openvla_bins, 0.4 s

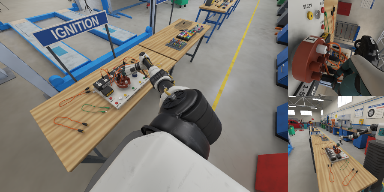R -182 -212 859, -72 -15 68, -62 59 -52, 0, tips 13 41 122, 15 60 126, 7 45 63, -11 43 56, -22 42 51. Base. Head -52 55. Camera 737, 0 -57 -82

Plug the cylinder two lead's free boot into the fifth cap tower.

130 128 131 128 128 128 0 128 128 128 128 128 128 128 128 128 128 128 128 128 128 128 128 128 128 128 128
